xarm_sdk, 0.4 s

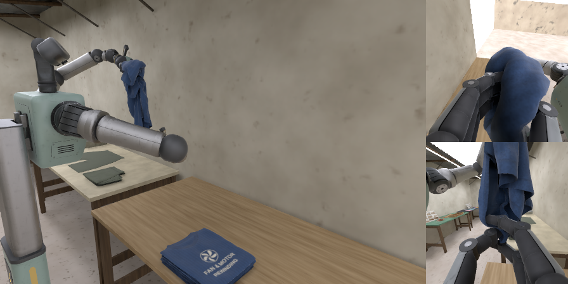R 460 -29 477, -15 98 13, 99 15 0, 0, tips 0 3 141, 23 -10 140, 0 16 150, -23 -13 139. L 495 83 829, 5 -94 -34, -100 -5 0, 11, tips 0 31 144, 23 5 144, 0 2 145, -23 6 143. Base. Camera -274 -1211 804, 71 67 -24, 69 -73 1
right.set_servo_cartesian([459.7, -29.2, 476.6, -1.0, -82.6, -80.6])
right.set_gripper_position(0)
right.move_thumb(0.0, 3.4, 141.3)
right.move_index(23.0, -9.6, 140.2)
right.move_middle(0.0, 15.6, 150.2)
right.move_ring(-23.0, -12.8, 138.5)
left.set_servo_cartesian([494.8, 82.8, 828.5, -180.0, -70.1, -86.9])
left.set_gripper_position(77)
left.move_thumb(0.0, 31.4, 144.0)
left.move_index(23.0, 4.8, 144.2)
left.move_middle(0.0, 2.4, 145.2)
left.move_ring(-23.0, 6.2, 142.8)
base.move(0.0, 0.0, 0.0)

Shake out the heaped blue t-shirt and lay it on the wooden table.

right.set_servo_cartesian([464.6, -73.7, 541.3, -3.1, -85.8, -84.4])
right.move_thumb(0.0, 25.3, 124.8)
right.move_index(23.0, -13.3, 138.1)
right.move_middle(0.0, -14.7, 136.3)
right.move_ring(-23.0, -13.0, 138.5)
left.set_servo_cartesian([490.6, 118.6, 819.8, -179.9, -70.0, -84.0])
left.set_gripper_position(0)
left.move_thumb(0.0, 0.8, 132.5)
left.move_index(23.0, 16.9, 136.7)
left.move_middle(0.0, 17.0, 137.2)
left.move_ring(-23.0, 16.1, 137.0)
